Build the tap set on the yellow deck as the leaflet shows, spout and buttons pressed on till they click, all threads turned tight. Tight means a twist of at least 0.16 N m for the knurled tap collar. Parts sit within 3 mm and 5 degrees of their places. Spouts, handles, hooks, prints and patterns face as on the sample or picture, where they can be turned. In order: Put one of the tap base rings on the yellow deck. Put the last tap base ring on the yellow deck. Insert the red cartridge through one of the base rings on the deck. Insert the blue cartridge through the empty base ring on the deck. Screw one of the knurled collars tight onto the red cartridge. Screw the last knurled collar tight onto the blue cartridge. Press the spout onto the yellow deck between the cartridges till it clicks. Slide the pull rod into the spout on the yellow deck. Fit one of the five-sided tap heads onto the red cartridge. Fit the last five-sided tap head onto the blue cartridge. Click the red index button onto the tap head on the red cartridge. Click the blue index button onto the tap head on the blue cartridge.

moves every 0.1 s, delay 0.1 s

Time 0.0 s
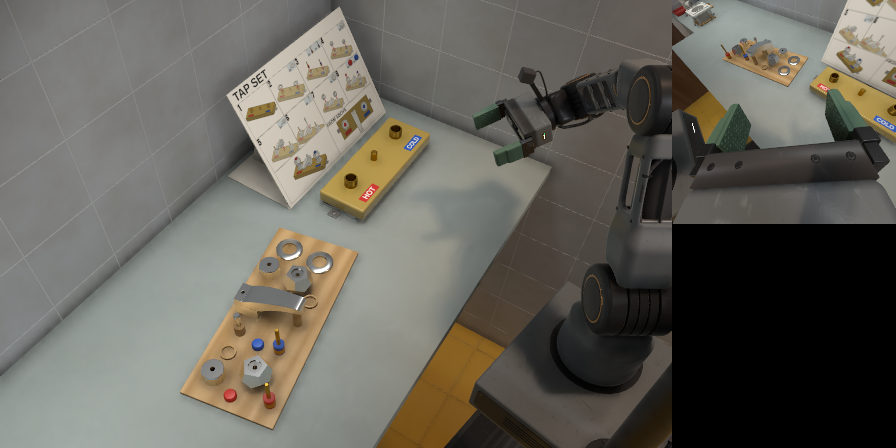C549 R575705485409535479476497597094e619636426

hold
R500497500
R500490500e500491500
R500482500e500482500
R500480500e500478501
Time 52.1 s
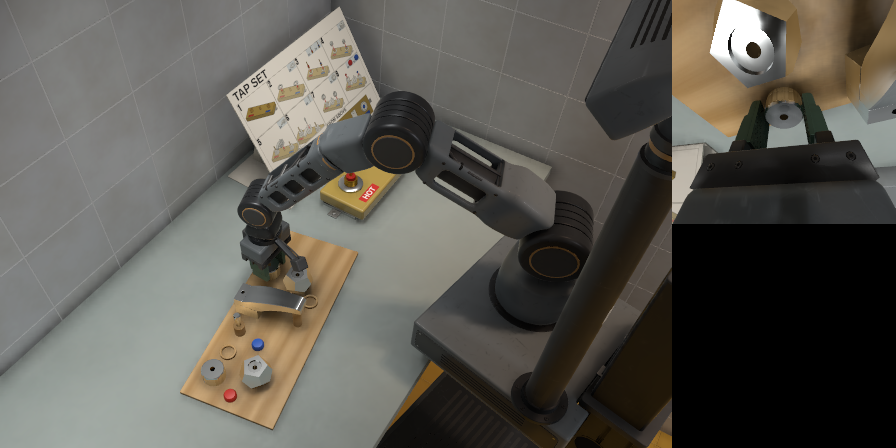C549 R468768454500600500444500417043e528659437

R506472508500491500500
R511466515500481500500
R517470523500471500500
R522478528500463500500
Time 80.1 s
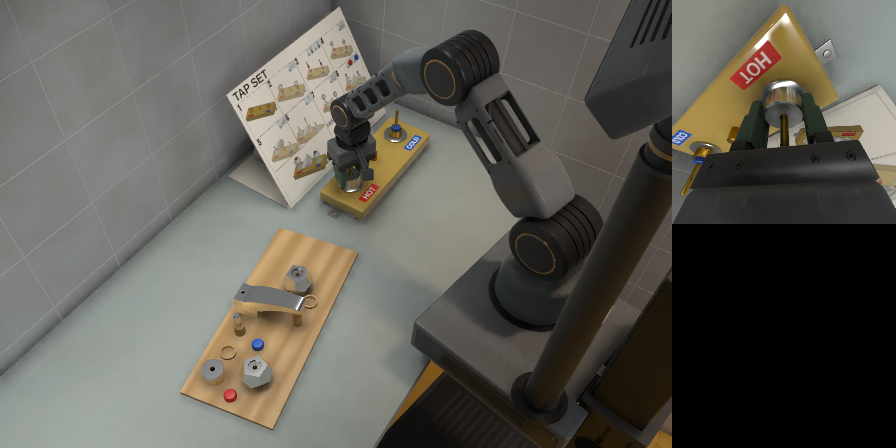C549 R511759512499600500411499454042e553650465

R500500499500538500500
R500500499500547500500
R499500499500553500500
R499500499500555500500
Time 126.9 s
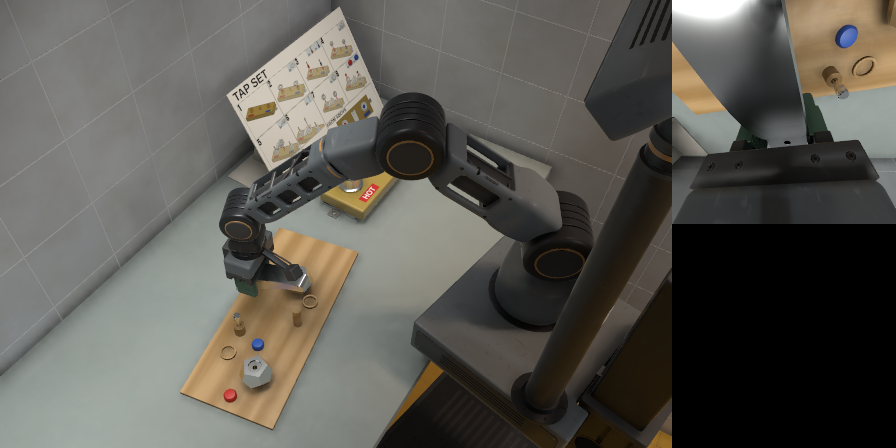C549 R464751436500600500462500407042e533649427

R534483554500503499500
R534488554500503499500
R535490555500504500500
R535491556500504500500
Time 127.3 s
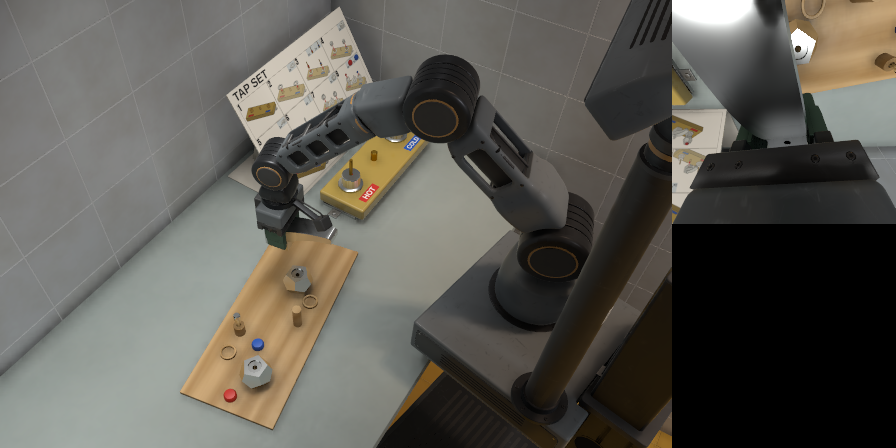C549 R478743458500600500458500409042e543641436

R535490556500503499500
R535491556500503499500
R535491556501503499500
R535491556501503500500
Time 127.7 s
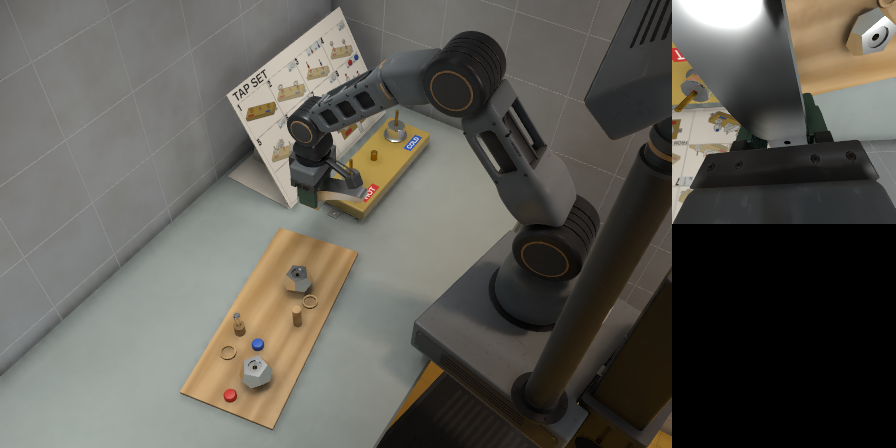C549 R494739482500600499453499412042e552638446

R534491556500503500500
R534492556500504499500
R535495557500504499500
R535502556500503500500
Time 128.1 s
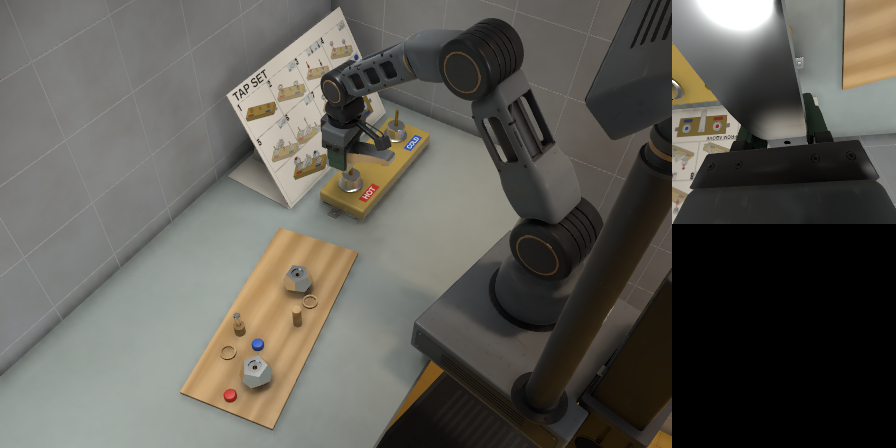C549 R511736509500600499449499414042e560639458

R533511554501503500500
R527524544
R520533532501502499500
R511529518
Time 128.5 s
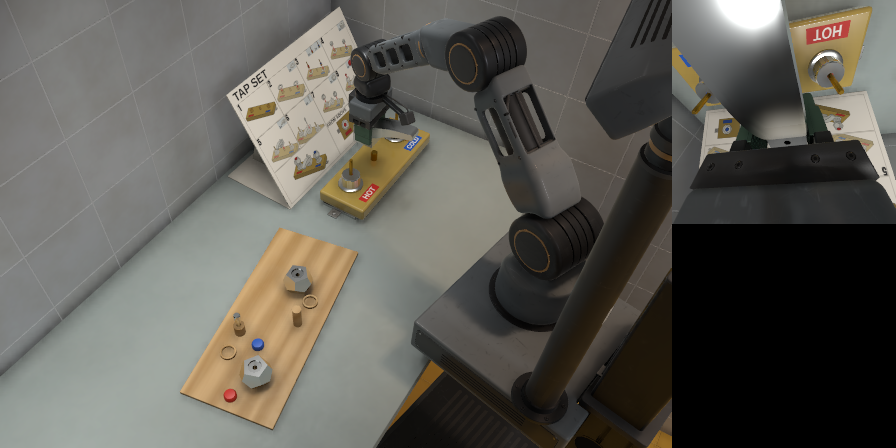C549 R523741528499600500446499416042e563645467

R504520507
R500510501500500500500
hold
hold
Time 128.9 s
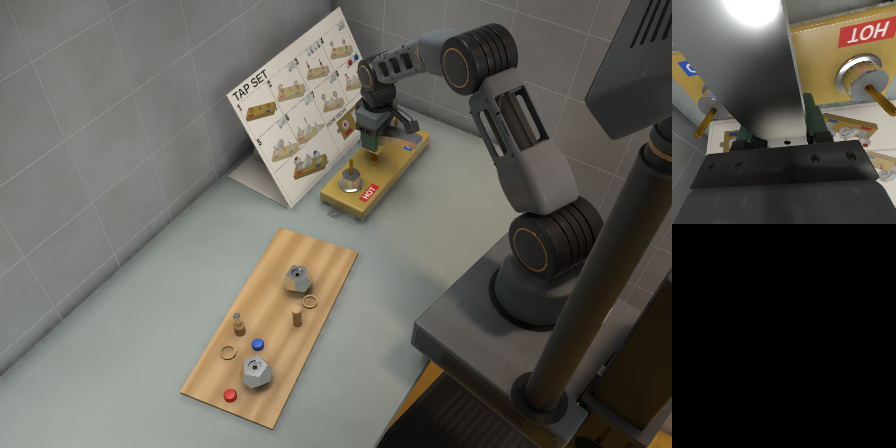C549 R526751533500600500445500417042e562651472

hold
R500499500
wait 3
R500504500
R500509500
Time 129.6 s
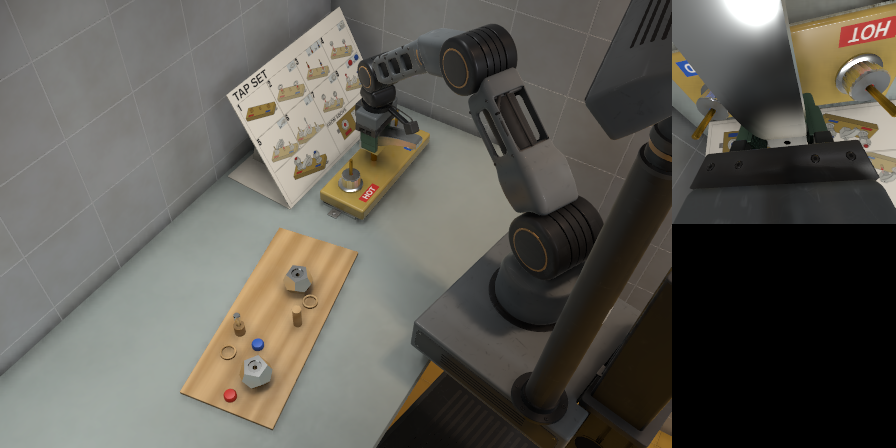C549 R526751533500600500445500417042e562652473

R500512500
R500512500
R501512499
R501512500
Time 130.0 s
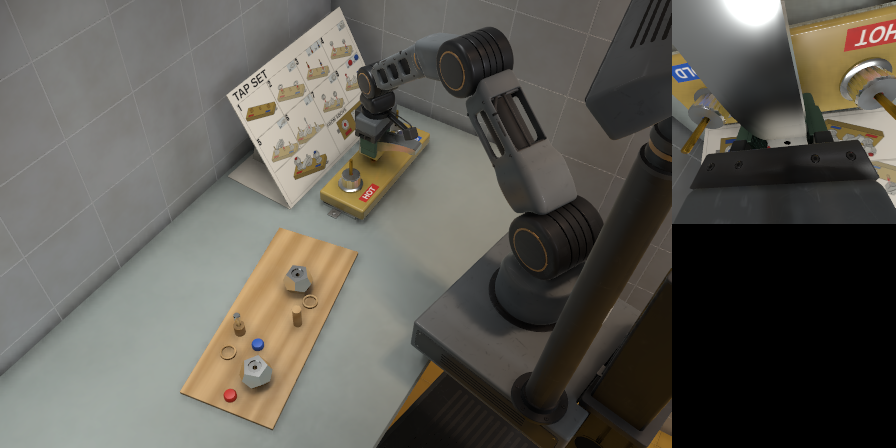C549 R526756533500600500445500417042e561654474

R500513500
R500514500
R500513500
R501516500
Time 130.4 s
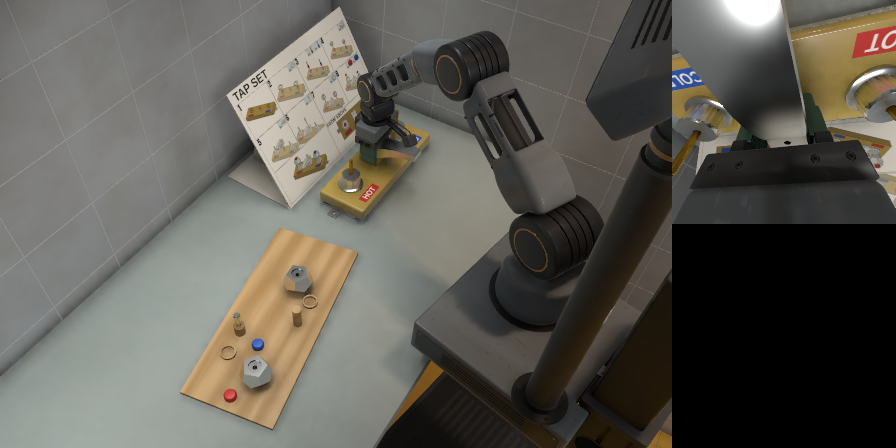C549 R526760533500600500445500417042e560657476

R501517500
R501516500
R501512500
R501507500
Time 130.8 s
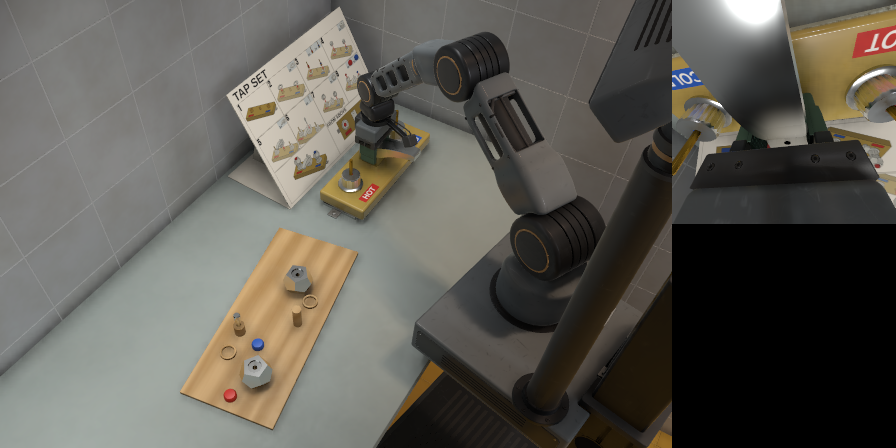C549 R526760533500600500445500417042e560657476

R501504500
R501502500
R501501500
hold
hold
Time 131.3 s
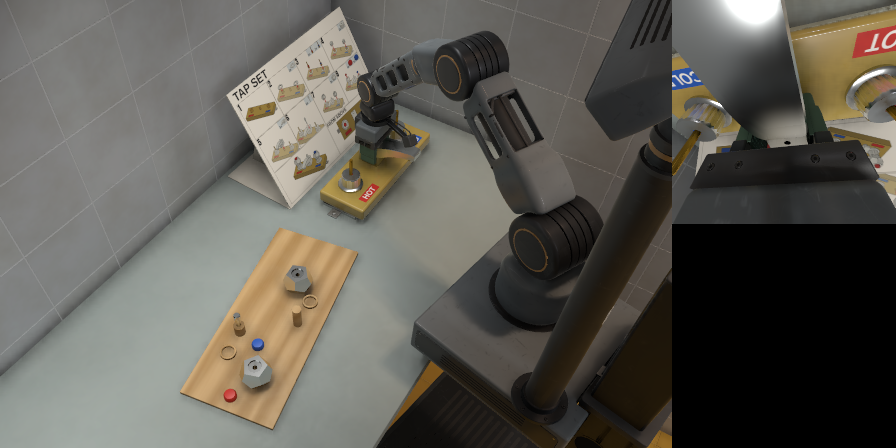C549 R526760533500600500445500417042e560656475

R501499500
R501498500
R501497500
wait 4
R501498500500500500513
hold
hold
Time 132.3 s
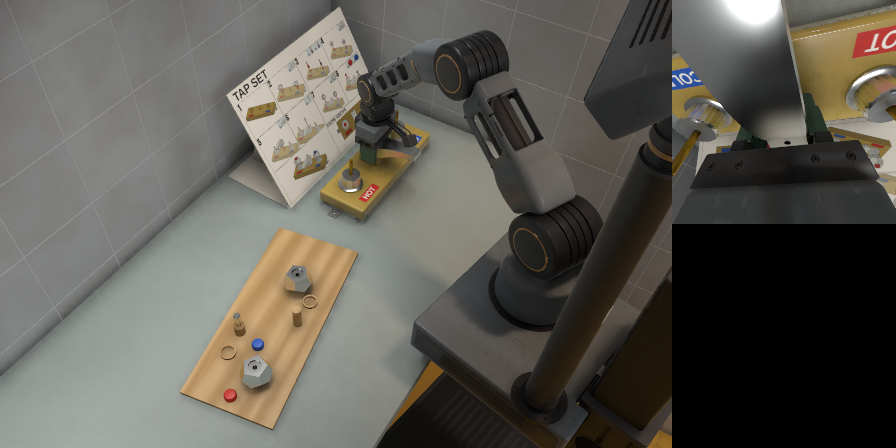C549 R526760533499600500445500417042e560656475

hold
hold
hold
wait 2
R500492500
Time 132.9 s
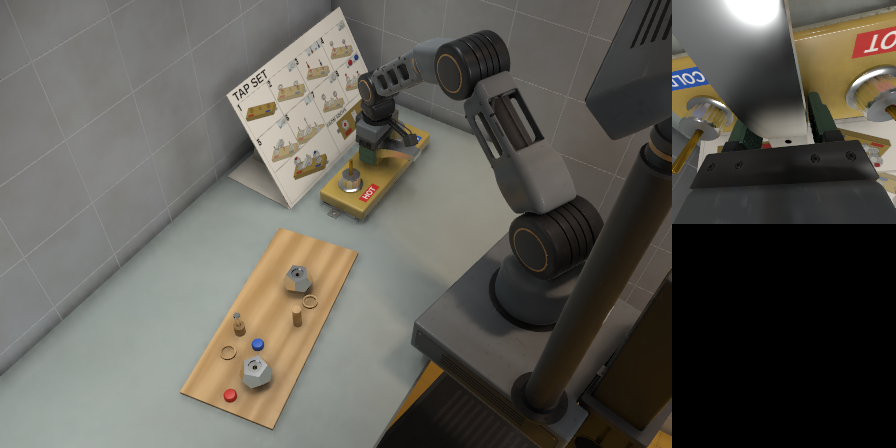C549 R526760533500600500445500417055e561656475

R500482500
R500466500
R499453498499501499500
R493447487498506498500
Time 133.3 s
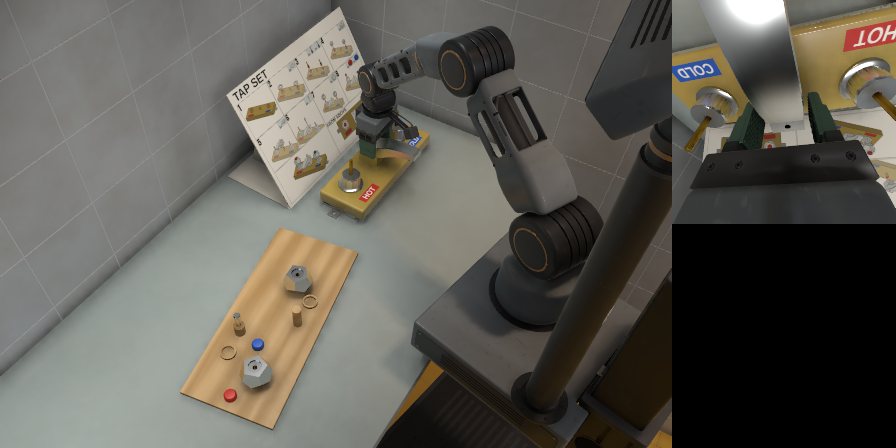C549 R526752533499600500445500417055e562652473

R485450473498512497500
R476465458497519496500
R470481448495525495500
R467494443493527495500
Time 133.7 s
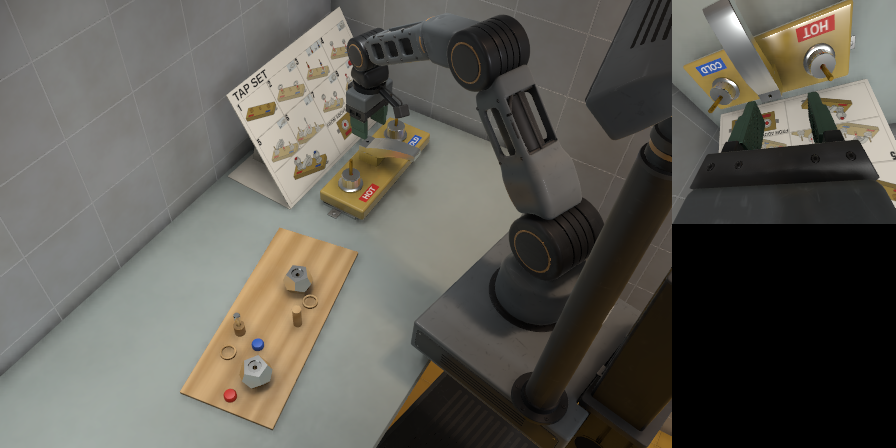C549 R520731522503600497431500427055e563641462

R466500441493528496500
R465504440493528496500
R465505439492528497500
R465505440492528498500
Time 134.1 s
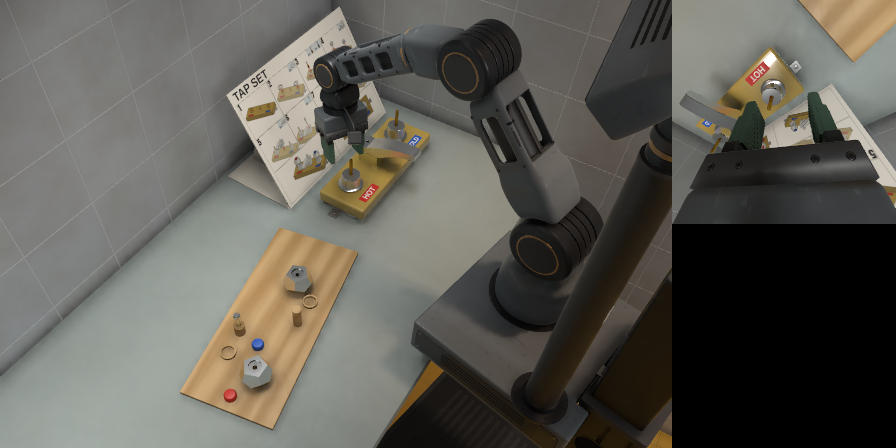C549 R503730494506598484406500465055e555639452

R465505440492529499500
R464506440492529500500
R463506440492528501500
R463505441492528502500
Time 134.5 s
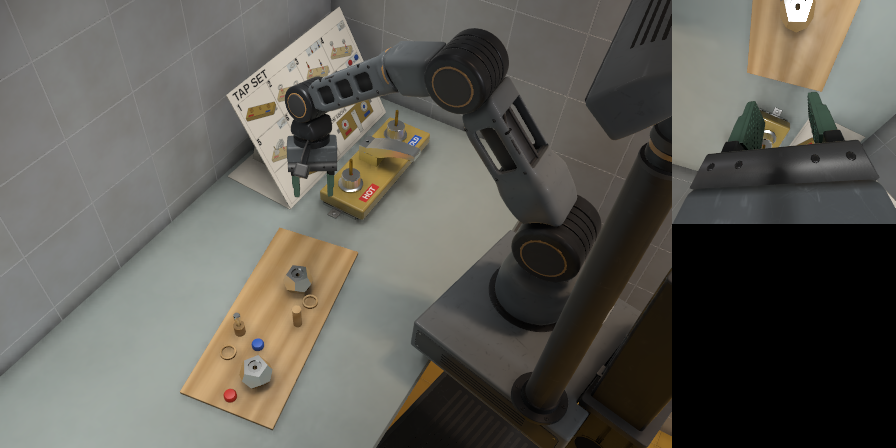C549 R488732468498596472400500507055e550638444

R463505441492529502500
R463506441492528503500
R463507442492528504500
R463509442493528505500
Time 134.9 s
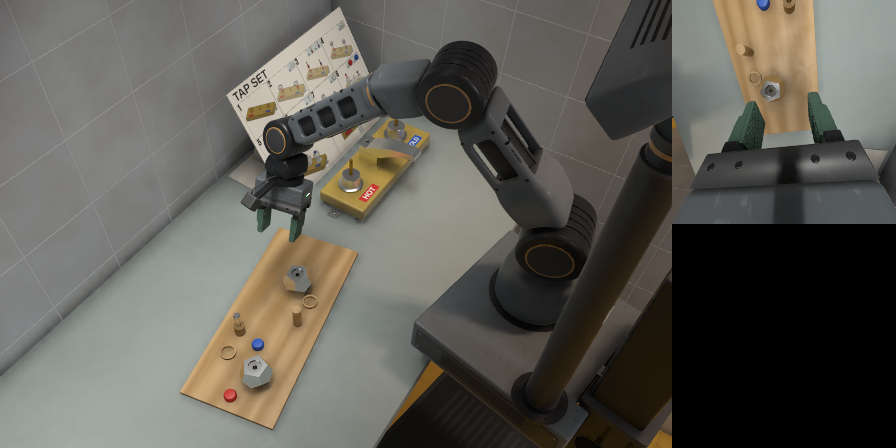C549 R471734443482592465412500547055e546638435

R464512444494528505500
R468518450495525505500
R474523460496520504500
R484522476497513503500
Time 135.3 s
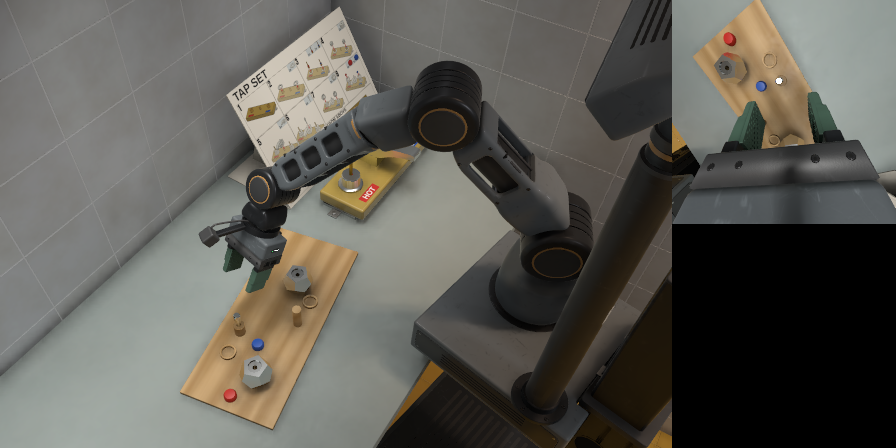C549 R457740420463588469435500576055e540642426

R492518490499506502500
R498510497500502501500
hold
hold
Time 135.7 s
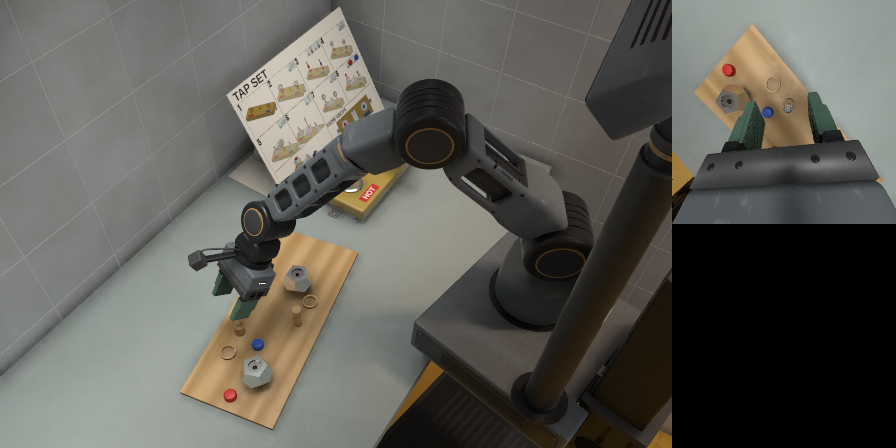C549 R454746416459586471442500581055e537644424

hold
hold
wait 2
R499506501500500500477
R499513501
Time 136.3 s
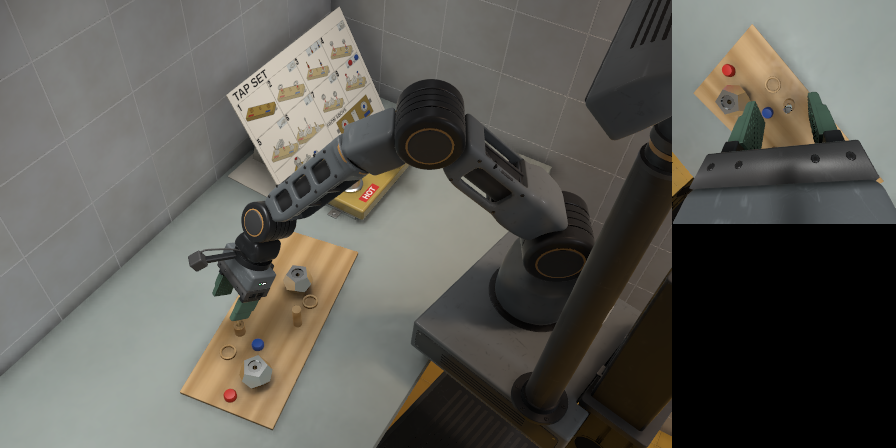C549 R454746416459586471442500581055e537644424

R500521500
R500525500
R500521500
R500513500
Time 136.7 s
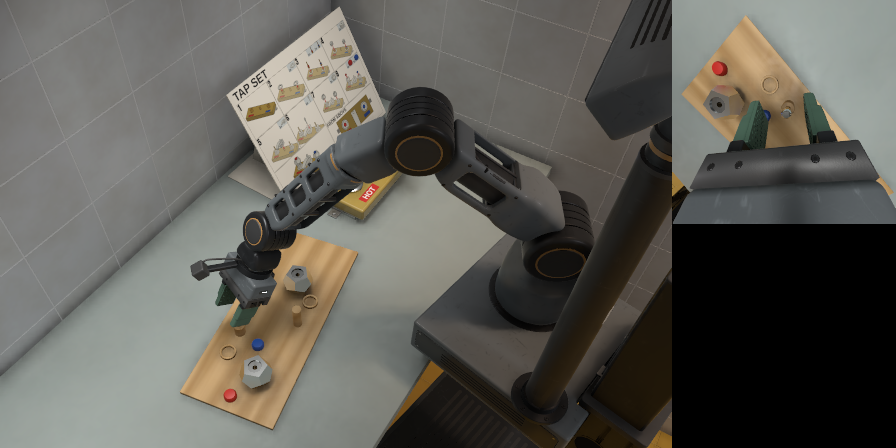C549 R454754416459586471442500581042e533649425

R500505500
hold
hold
hold
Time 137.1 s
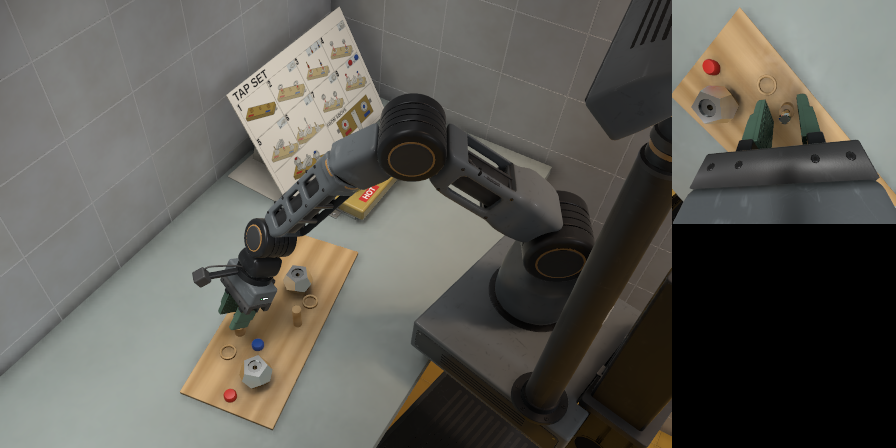C549 R454758416459586471442500581032e531651425

R500500500500500500468
hold
hold
hold
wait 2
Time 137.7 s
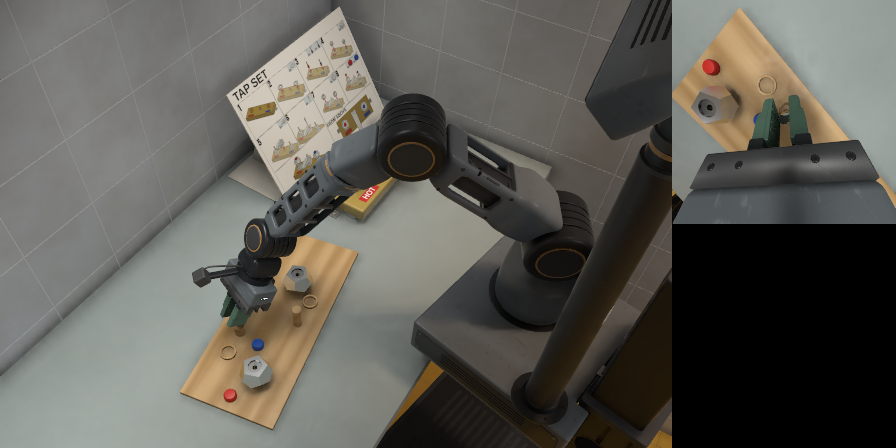C549 R454758416459586471442500581013e531651425

hold
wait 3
R500492500
R500483500
R501473500
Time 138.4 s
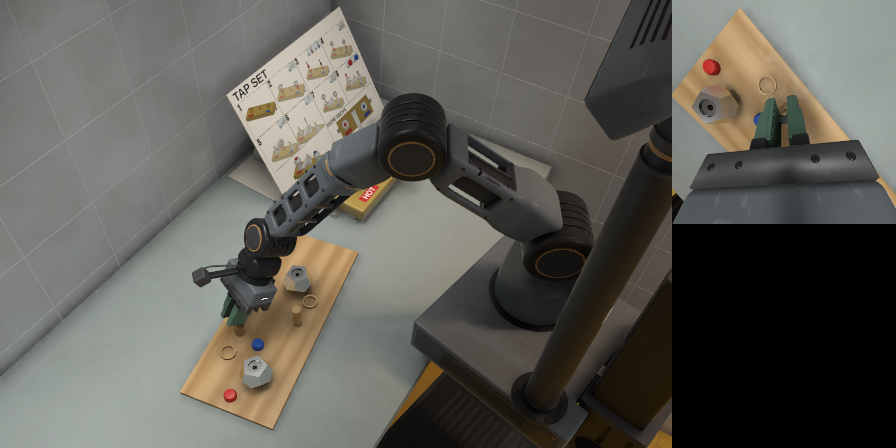C549 R453757416459586471442500581012e532650425

R502467503500501500500
R509464517500505500500
R518466534500510500500
R525476549500514500500
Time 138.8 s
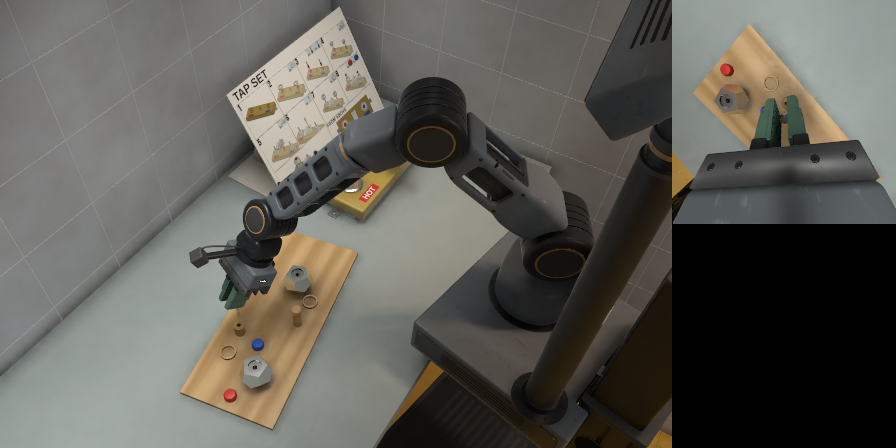C549 R455743419458586472445500583012e539642425

R529487557500516500500
R531493560500517500500
R532494560500518500500
R532494561500518499500
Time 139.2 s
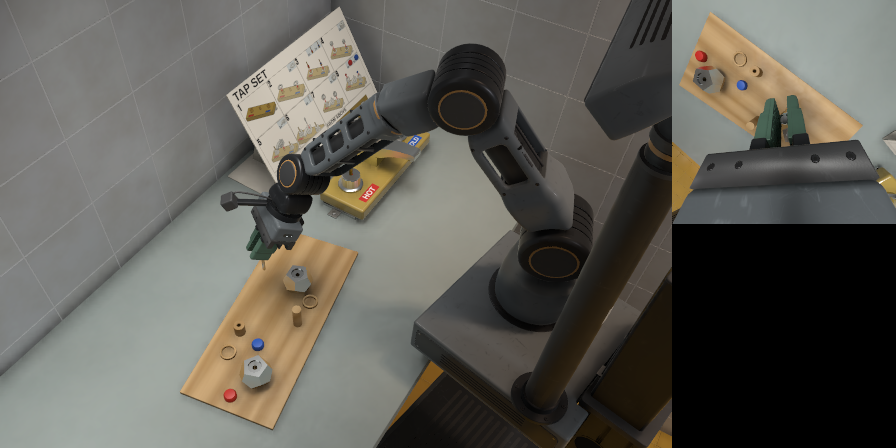C549 R467736442452586482465500594012e551634432

R532494561500518499500
R532494561500518500500
R532494561501518500500
R532494561501518499500
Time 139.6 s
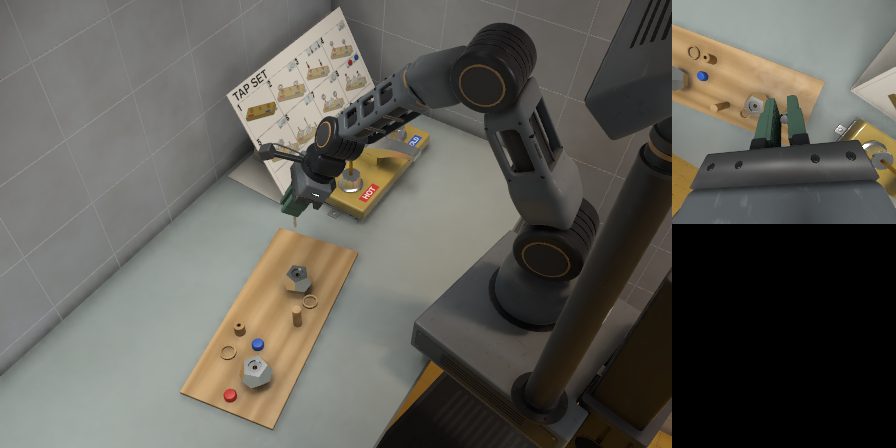C549 R481733468449586495491501600012e560630439

R532494561500518499500
R532494561500518500500
R532494562501518500500
R533494562501517500500
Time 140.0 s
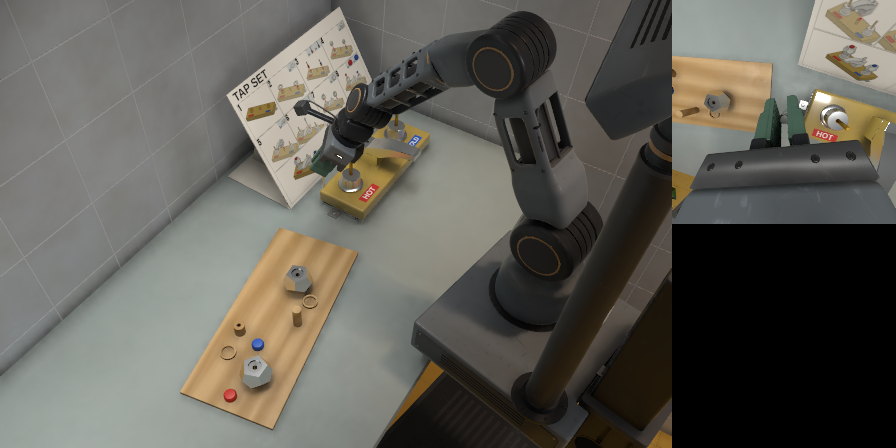C549 R495730494450586508517501599012e567630445

R533494561500517500500
R533495562500518500500
R532498560500518499500
R527508552501515499500
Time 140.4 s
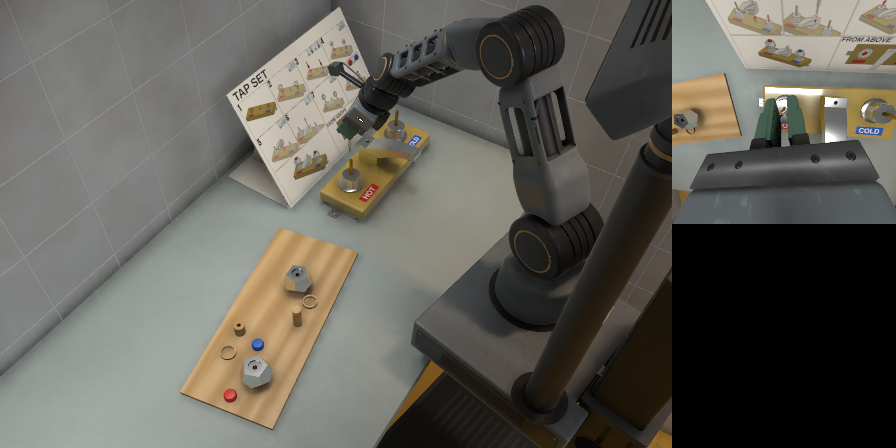C549 R510727520453586521542501591012e571632453

R521518540501512500500
R512521522
R504518508
R500510501
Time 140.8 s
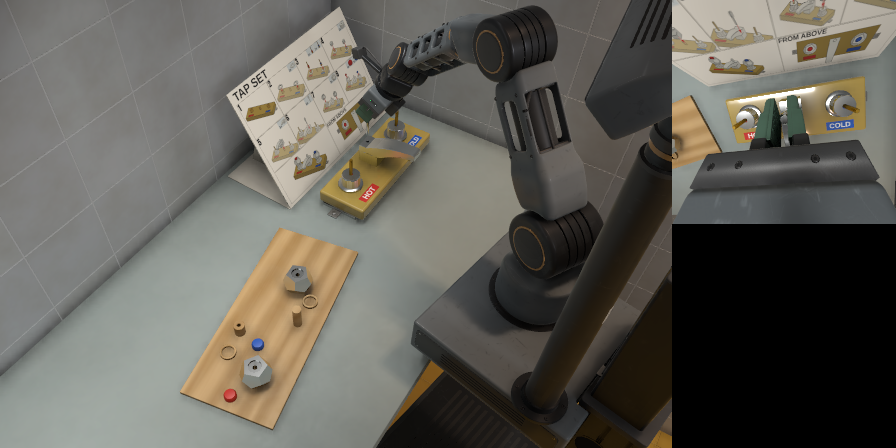C549 R520733537458586528556501583012e572637462

hold
R500500500500501500500
hold
hold
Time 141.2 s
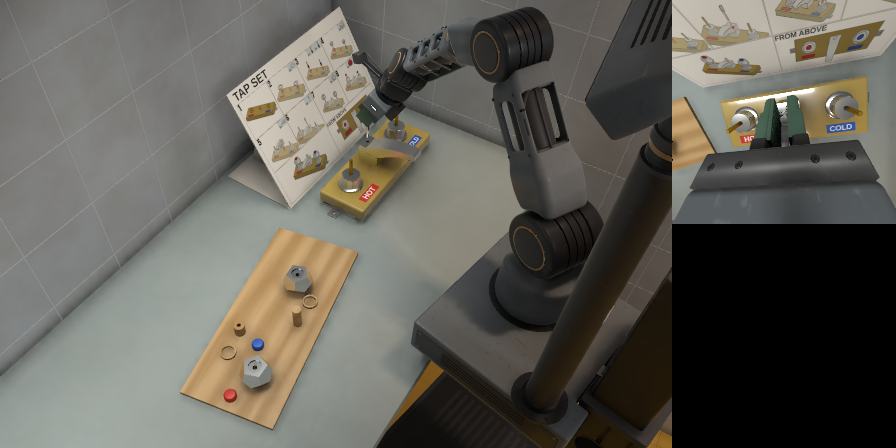C549 R520735537458586529557500582012e571638463

hold
hold
R500505500
R499511500500499499500
R499514500
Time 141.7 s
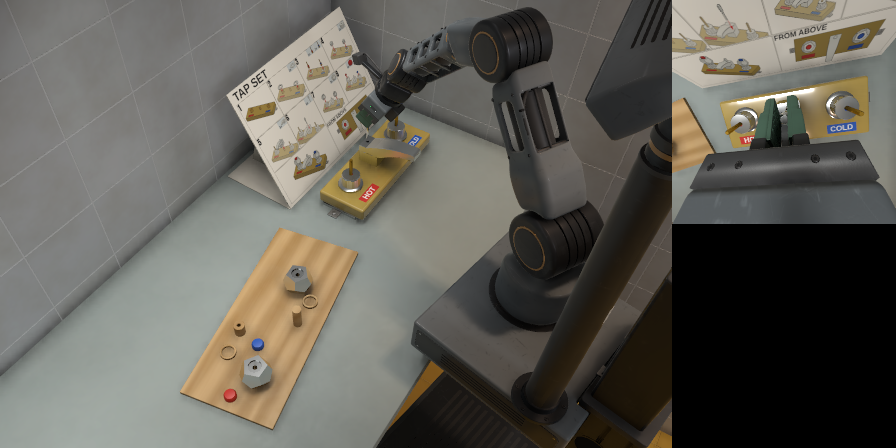C549 R519738537458586529557500582012e570639464

R500514499
R501517499
R500518500
R500517500
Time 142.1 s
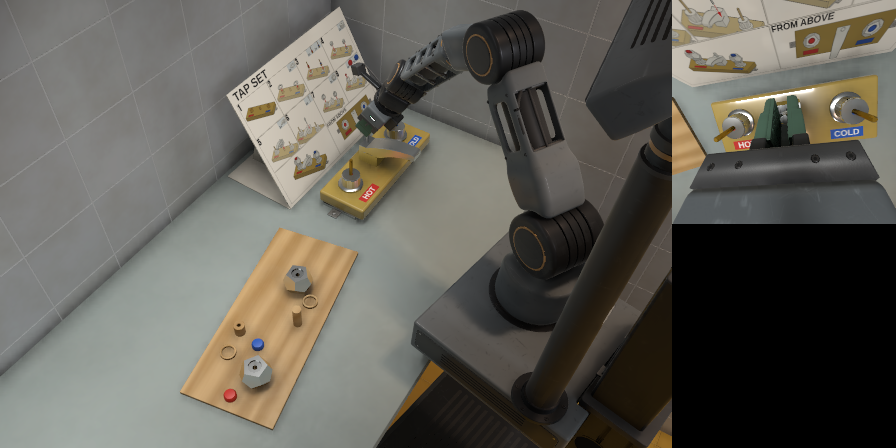C549 R520744537458586529556500583012e569641466

R500513500
R500508500
hold
hold
